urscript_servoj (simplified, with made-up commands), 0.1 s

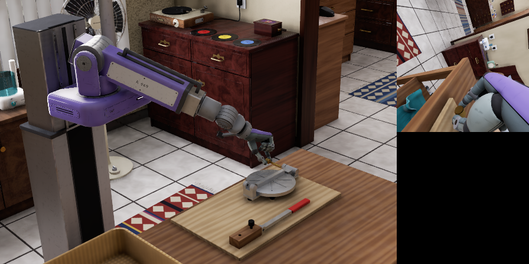R joints -24 66 33 39 -27 -97, 584 288 46, 51 -8 -86, 14 99 0, 0, tips 15 34 122, 16 62 122, 7 33 70, -8 28 65, -17 31 57. Torso joints 711. Base. Camera 1596 -1401 1054, -56 72 -41, 80 60 -4
servoj([-0.4177, 1.1521, 0.033, 0.6822, -0.4761, -1.7014])
rq_move(255)
set_thumb([0.015, 0.034, 0.122])
set_index([0.016, 0.062, 0.122])
set_middle([0.007, 0.033, 0.070])
set_ring([-0.008, 0.028, 0.065])
set_little([-0.017, 0.031, 0.057])
set_torso([0.711])
set_base([0.000, 0.000, 0.0000])

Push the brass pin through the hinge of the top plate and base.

servoj([-0.4265, 1.1460, 0.030, 0.6851, -0.4336, -1.7133])
set_thumb([0.015, 0.043, 0.119])
set_index([0.017, 0.054, 0.120])
set_ring([-0.009, 0.029, 0.063])
set_little([-0.017, 0.031, 0.058])
